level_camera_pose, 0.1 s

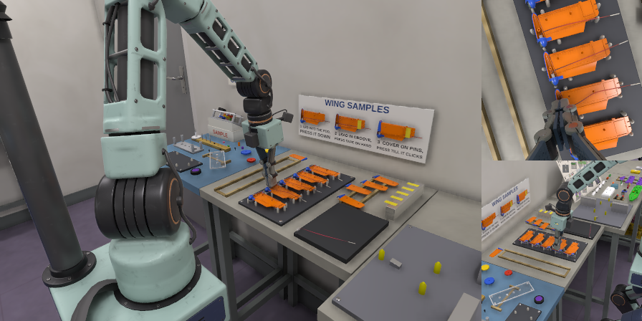R 58 386 780, 12 99 10, 63 0 -77, 0. Base. Camera 423, -3 38 92, 100 7 0
R515597445512599510563500423000 B500500500

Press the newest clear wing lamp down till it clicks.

hold
